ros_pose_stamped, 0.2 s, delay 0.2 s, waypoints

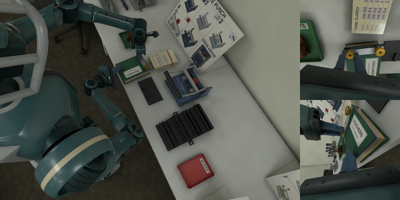R 422 130 856, 91 18 -37, -25 -49 -84, 0. L 555 115 862, 0 1 -100, -57 -82 -1, 23. Base. Camera 132 -342 1745, 30 24 -93, 72 -69 5
right_pose: {position: {x: 0.4218, y: 0.1303, z: 0.8563}, orientation: {x: -0.740, y: 0.373, z: -0.442, w: 0.344}}
right_gripper: {position: 0.0000}
left_pose: {position: {x: 0.5552, y: 0.1150, z: 0.8616}, orientation: {x: -0.954, y: 0.299, z: 0.000, w: 0.005}}
left_gripper: {position: 0.0232}
base: {forward: 0.0000, left: 0.0000, turn_left: 0.000}

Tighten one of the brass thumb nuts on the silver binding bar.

right_pose: {position: {x: 0.4220, y: 0.1283, z: 0.8514}, orientation: {x: -0.742, y: 0.375, z: -0.438, w: 0.342}}
right_gripper: {position: 0.0002}
left_pose: {position: {x: 0.5557, y: 0.1146, z: 0.8610}, orientation: {x: -0.953, y: 0.302, z: 0.000, w: 0.004}}
left_gripper: {position: 0.0312}
base: {forward: -0.0001, left: 0.0000, turn_left: 0.000}
